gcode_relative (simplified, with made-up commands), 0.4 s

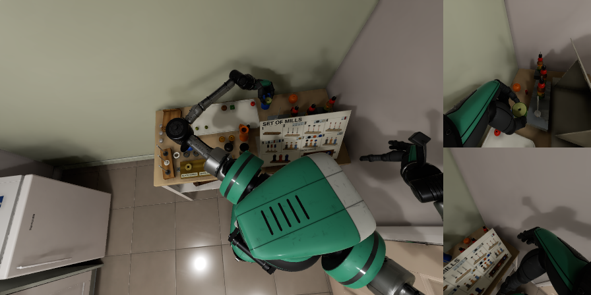R 328 -108 439, 16 52 -84, 87 -47 -13, 96, tips 15 -12 123, 21 106 124, 4 106 125, -13 107 122, -28 104 102. L 451 335 215, -7 -42 -90, -98 19 -1, 18, tips 15 -23 124, 15 -69 126, 6 -44 67, -10 -41 60, -22 -41 54. Base. Camera -104 110 1070, 24 28 -93, 59 -80 -9

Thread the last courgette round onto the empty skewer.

T2 G91 G1 X16.9 Y-33.4 Z6.5 A-1.1 B1.2 C-5.0 S3.9
